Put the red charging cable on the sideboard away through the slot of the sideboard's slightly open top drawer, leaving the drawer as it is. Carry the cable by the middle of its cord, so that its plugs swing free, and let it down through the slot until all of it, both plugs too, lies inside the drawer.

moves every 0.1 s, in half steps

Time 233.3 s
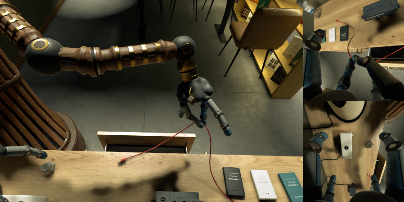C552 R401637286500600500572500569195t500390679i609500679m500609679r391500679e302577253 L550648343532582453420497440000t500507680i616500677m501495681r376500674e424589362

L480396500507472514500e488446477
L475396498506472516500e486446481
L471396496504472515500e488446482
L469398497505474513500e488444484
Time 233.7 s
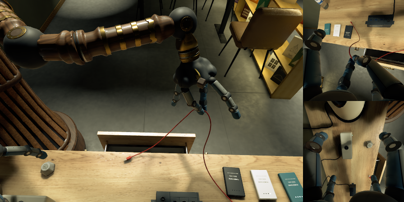C552 R401638286500600500572500569195t500390679i609500679m500609679r391500679e302577253 L545626343532587462435492424000t500507680i616500677m501495681r376500674e419577355

L465400496505474513500
L460400496504472515500
L454406495504472515500
L450406494505472513500e480450487
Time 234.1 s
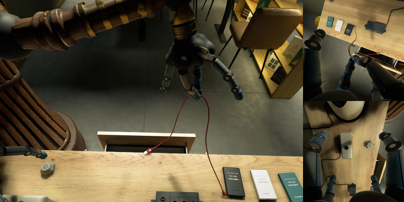C552 R401637286500600500572500569195t500390679i609500679m500609679r391500679e302577253 L536605342530591472453488412000t500507680i616500677m501495681r376500674e414566351

L446410494505474513500e477448488
L440412493504474515500
L434416495506472516500
L429424497506472516500
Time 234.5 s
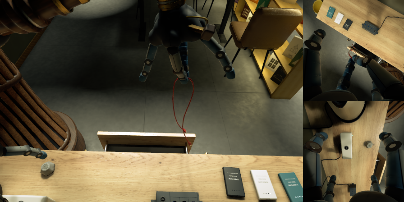C552 R401637286500600500572500569195t500390679i609500679m500609679r391500679e302577253 L522587341526595481474488404000t500507680i616500677m501495681r376500674e407555347

L424430495504474515500
L423438497504474515500e464468487
L424448500505476513500e458454486
L432462501504482511500e460460487
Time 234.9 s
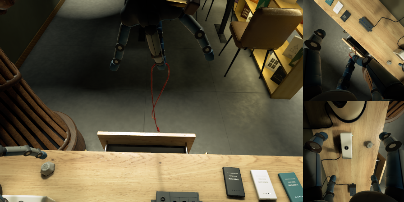C552 R401637286500600500572500569195t500390679i609500679m500609679r391500679e302577253 L506575341520597487493488401000t500508680i616500677m501495681r376500674e397546343

L440474502504490506500e464476487
L453484503503496503500e470486489
L466490503e479490493
L479494504e488492497
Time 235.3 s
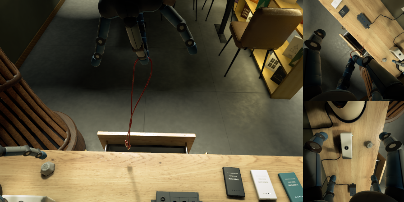C552 R400637286500600500572500569195t500390679i609500679m500609679r391500679e302577253 L497572341518598489497489401000t500508680i616500677m501495681r376500674e388542340

hold
hold
hold
hold
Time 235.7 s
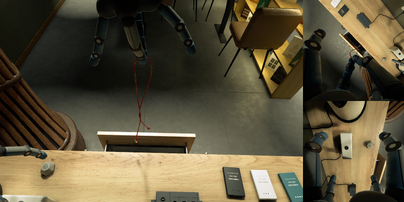C552 R401637286500600500572500569195t500390679i609500679m500609679r391500679e302577253 L496572341518598489497489401000t500508680i616500677m501495681r376500674e387541339

hold
L498500504
hold
hold
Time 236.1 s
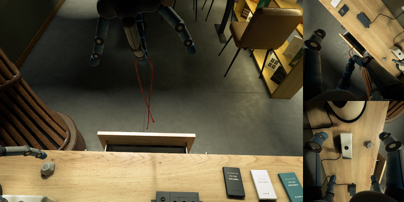C552 R400637286500600500572500569195t500390679i609500679m500609679r391500679e302577253 L496572342518598489497490401000t500508680i616500677m501495681r376500674e387541340

L499498502
hold
hold
hold
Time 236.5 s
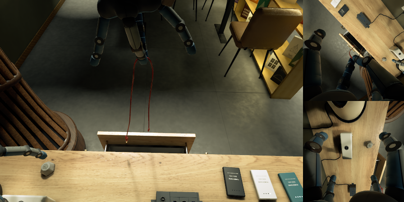C552 R400637286500600500572500569195t500390679i609500679m500609679r391500679e302577253 L496572341518598489497490401000t500508680i616500677m501495681r376500674e387541340

hold
hold
hold
hold
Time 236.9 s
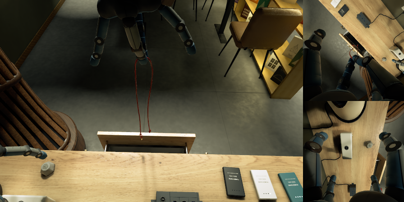C552 R400637286500600500572500569195t500390679i609500679m500609679r391500679e302577253 L496572341518598489497490401000t500508680i616500677m501495681r376500674e387541340

hold
hold
hold
hold
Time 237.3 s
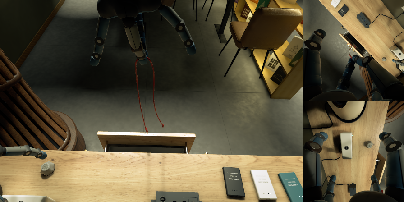C552 R400637286500600500572500569195t500390679i609500679m500609679r391500679e302577253 L496572341518598489497490401000t500508680i616500677m501495681r376500674e387541340

hold
hold
hold
hold
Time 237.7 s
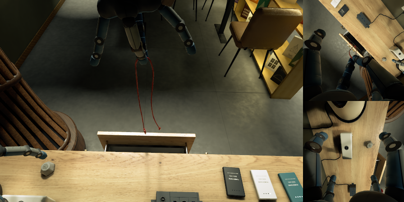C552 R400637286500600500572500569195t500390679i609500679m500609679r391500679e302577253 L496572341518598489497490401000t500508680i616500677m501495681r376500674e387541340

hold
hold
hold
hold
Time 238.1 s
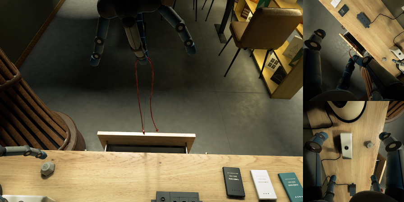C552 R400637286500600500572500569195t500390679i609500679m500609679r391500679e302577253 L496572341518598489497490401000t500508680i616500677m501495681r376500674e387541340

hold
hold
hold
hold
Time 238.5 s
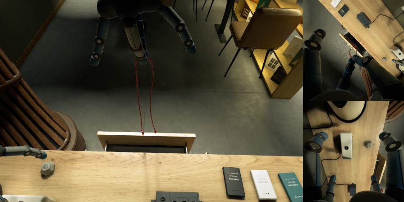C552 R400637286500600500572500569195t500390679i609500679m500609679r391500679e302577253 L496572341518598489497490401000t500508680i616500677m501495681r376500674e387541340

hold
hold
hold
hold
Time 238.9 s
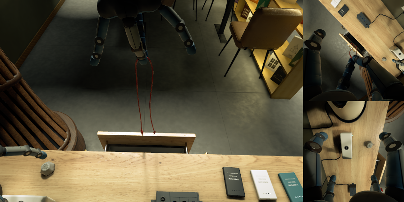C552 R400637286500600500572500569195t500390679i609500679m500609679r391500679e302577253 L496572341518598489497490401000t500508680i616500677m501495681r376500674e387541340

hold
hold
hold
hold
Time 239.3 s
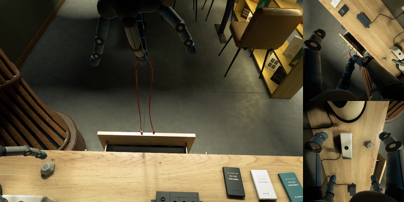C552 R400637286500600500572500569195t500390679i609500679m500609679r391500679e302577253 L496572341518598489497490401000t500508680i616500677m501495681r376500674e387541340

hold
hold
hold
hold
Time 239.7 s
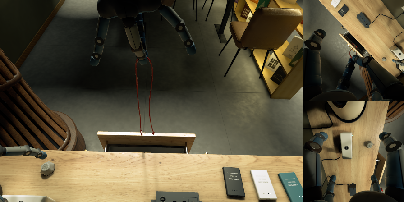C552 R400637286500600500572500569195t500390679i609500679m500609679r391500679e302577253 L496572341518598489497490401000t500508680i616500677m501495681r376500674e387541340

L497514503
L497532503
L499550502
L499562502
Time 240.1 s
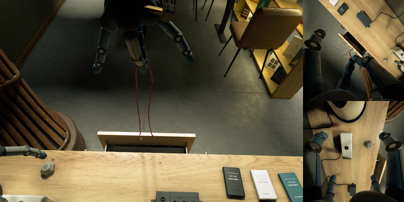C552 R400637286500600500572500569195t500390679i609500679m500609679r391500679e302577253 L496581342518598489497489401000t500508680i616500677m501495681r376500674e386545338

L499576502499500502500e498540490
L499586502e498542490
L499588502497502503500
L498590504495502507500
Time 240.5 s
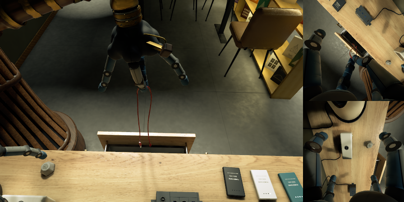C552 R400637286500600500572500569195t500390679i609500679m500609679r391500679e302577253 L496600341515598487496488401000t500508680i616500677m501495681r376500674e385555336

L498588504493500506500
L498590504493500506500e509540500
L498588504495500507500e514538502
L498586504496500505500e516540503
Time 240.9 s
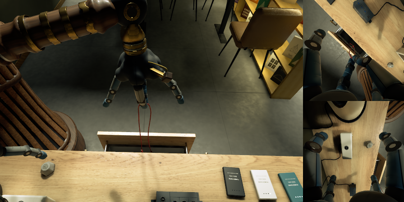C552 R401637286500600500572500569195t500390679i609500679m500609679r391500679e302577253 L497620342510598483497483401000t500508680i616500677m501495681r376500674e387563335

Re505506502 L499590502496502505500e514540504
L499590502493502506500
L499588502493500506500
L500586504494500504500
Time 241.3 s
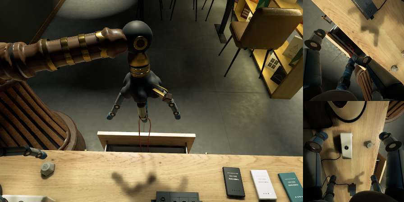C552 R401637286500600500572500569195t500390679i609500679m500609679r391500679e302577253 L497641341506598479497479402000t500508680i616500677m501495681r376500674e390572336

L498590504496500505500e518544510
L499588502495500507500e520542513
L499588502493502506500e526542516
L498590504494502504500e521546516
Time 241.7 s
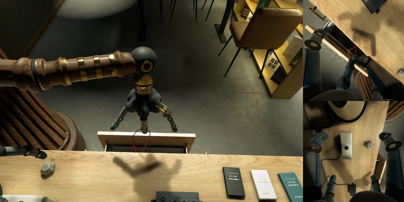C552 R400637286500600500572500569195t500390679i609500679m500609679r391500679e302577253 L497662342501597475497475403000t500508680i616500677m501495681r376500674e394581338

L497588501497500503500e520548515
L498586504e515548515
L498582504498500499500e513546515
L497570501
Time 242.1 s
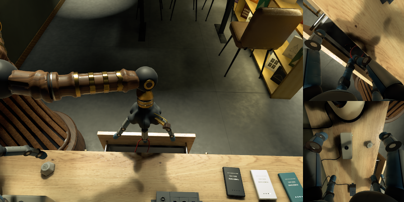C552 R401637286500600500572500569195t500390679i609500679m500609679r391500679e302577253 L497681342499597474497474403000t500508680i616500677m501495681r376500674e396591341

L497558501
L497544501
L497534503
L499524502
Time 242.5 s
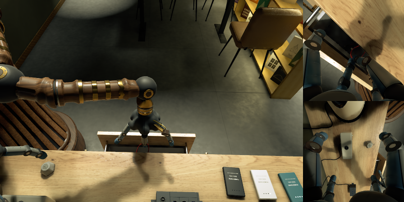C552 R401637286500600500572500569195t500390679i609500679m500609679r391500679e302577253 L497691342499597474497474403000t500508680i616500677m501495681r376500674e396598343

L499510502
hold
hold
L497498501
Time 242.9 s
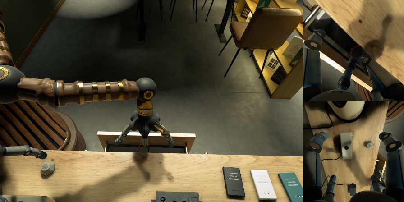C552 R401637286500600500572500569195t500390679i609500679m500609679r391500679e302577253 L497692342500597474497474403000t500508680i616500677m501495681r376500674e396599343

hold
L498498499
hold
hold
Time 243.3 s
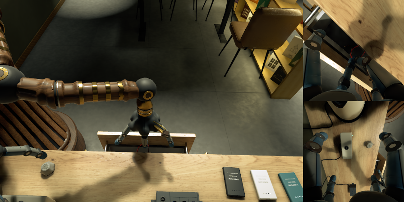C552 R401637286500600500572500569195t500390679i609500679m500609679r391500679e302577253 L497692341500597474497474403000t500508680i616500677m501495681r376500674e396599343

hold
L497514497
L498526490t500468477m499547464
L498520495t500478484i508500496m499534476
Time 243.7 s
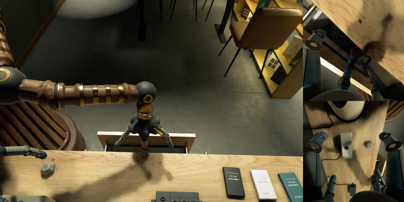C552 R401637286500600500572500569195t500390679i609500679m500609679r391500679e302577253 L496695340499597474497474403000t500508680i616500677m501495681r376500674e396600344

Lt500496494i520500489m499510491r487500491
L499498502t500508498i520500488m499491497r479500484
Lt500510499i516500489m499483500
Lt500511501i514500489m499482499r487500490
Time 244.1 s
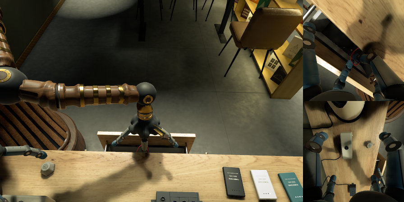C552 R400637286500600500572500569195t500390679i609500679m500609679r391500679e302577253 L497696340500597474497474403010t500516678i637500664m500487679r362500664e396601344

Lt500505501m500491500
Lt500501501m500494501
L498498504m500493504r497500497
L498482504m500492504
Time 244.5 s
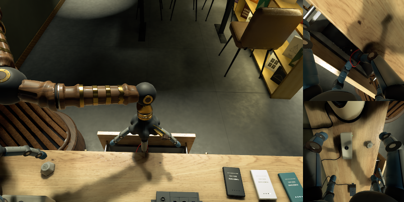C552 R400637286500600500572500569195t500390679i609500679m500609679r391500679e302577253 L496695339500597474497474403014t500518679i645500658m500485677r356500659e396601344

L498462505m500492504r498500498e506476496
L498438504502500501500m500496502
L498422499504500500500t500503500m500498500
L496412498513500499500t500509500m500494499
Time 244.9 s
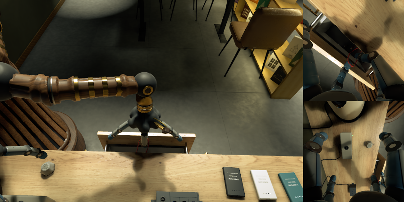C552 R401637286500600500572500569195t500390679i609500679m500609679r391500679e302577253 L497681340500597477497477403022t500520679i645500658m500478680r354500658e395594341

L497406497522500501500t500514500m500489499
L499404497526500500500t500513500m500488500e495466491
L498408499526500500500m500491500e501466494
L498424499522500501500e505476498
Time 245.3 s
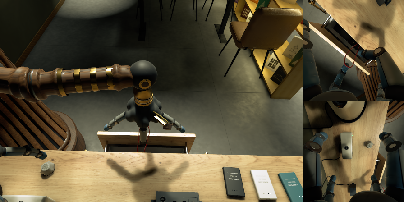C552 R400637286500600500572500569195t500390679i609500679m500609679r391500679e302577253 L496661340500600494498494400048t500534679i646500658m500466679r354500658e392586338

L500446500515500500500e508486501
L499472502508500501500
hold
L499498502
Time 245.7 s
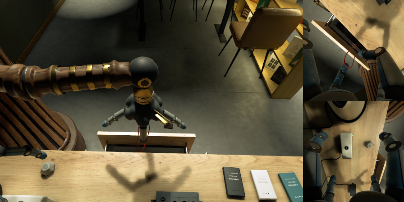C552 R401637286500600500572500569195t500390679i609500679m500609679r391500679e302577253 L496656340500600500498500400050t500535679i646500658m500465679r354500658e392584338

hold
hold
hold
hold
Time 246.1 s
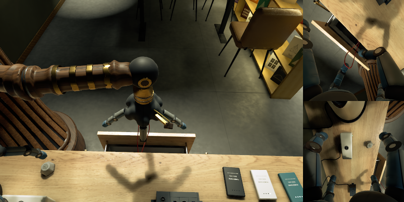C552 R400637286500600500572500569195t500390679i609500679m500609679r391500679e302577253 L496656340500600500498500400050t500535679i646500658m500465679r354500658e392584338

hold
hold
L499512502t500498500m500502500
L498528504t500492500m500507500
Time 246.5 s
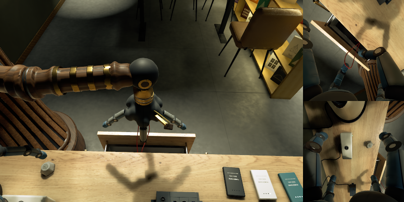C552 R400637286500600500572500569195t500390679i609500679m500609679r391500679e302577253 L496658340500600500498500400048t500533679i646500658m500466679r354500658e392584338

L498542505t500487500m500512500
L498552504t500487500m500512500
L498560504t500494500m500506500
L498564504t500496500m500506500e509530510
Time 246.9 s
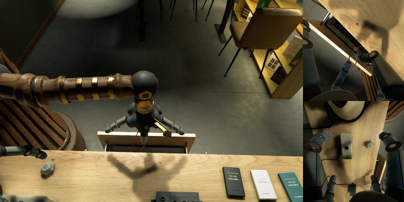C552 R401637286500600500572500569195t500390679i609500679m500609679r391500679e302577253 L496670341499600500498500400024t500520679i646500658m500477679r354500658e392591339

L498560504t500496498i500500501m500505497r501500501
L497556503t500490495i495500504m500513493r505500505
L497550503t500501500i499500500m500502500r499500500
L499540502t500503502i502500498
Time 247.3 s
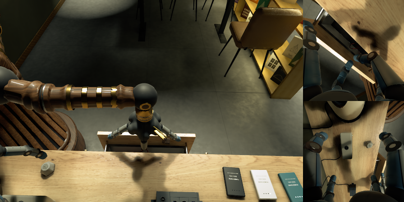C552 R400637286500600500572500569195t500390679i609500679m500609679r391500679e302577253 L496682341499600500498500400012t500516677i640500663m500484677r355500659e393597341

L499528502i505500496r498500498
L497518501503500499500m500498501
L497506501514500497500i504500496r499500499
L498496499527500499500i502500498r497500497
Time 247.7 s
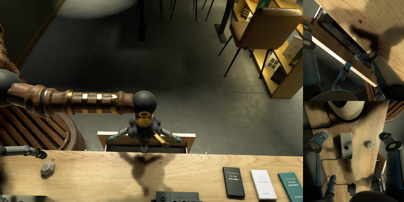C552 R401637286500600500572500569195t500390679i609500679m500609679r391500679e302577253 L496686341500600508498508400018t500519679i645500658m500482679r356500660e392601342

L499490497533500499500
L499490497533500499500
L498492499533500499500e523510517
L498490499535500500500e530506522
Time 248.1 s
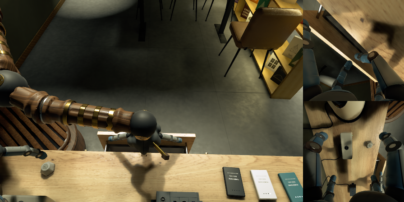C552 R401637286500600500572500569195t500390679i609500679m500609679r391500679e302577253 L497684341501594533498533406018t500519679i646500658m500481679r356500660e394604344

L499488497535500500500
L498492499531500498500
L497496503518502499500
hold
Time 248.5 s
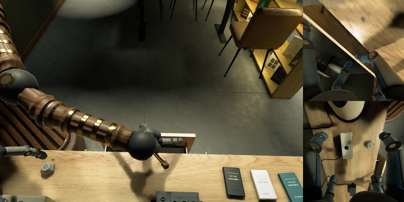C552 R401637286500600500572500569195t500390679i609500679m500609679r391500679e302577253 L497683341501587550498550413018t500519679i646500658m500481679r356500660e400606347

L497496501500500500500
L497496501
hold
hold
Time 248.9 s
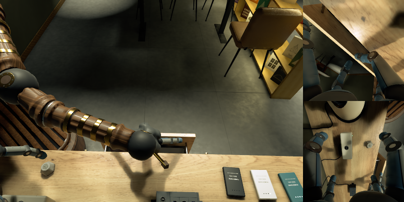C552 R400637286500600500572500569195t500390679i609500679m500609679r391500679e302577253 L497682341501587550498550413018t500519679i646500658m500481679r356500660e400606347

hold
hold
L498478504491500500500t500505500m500495500
L498456504482500501500t500511500m500489500
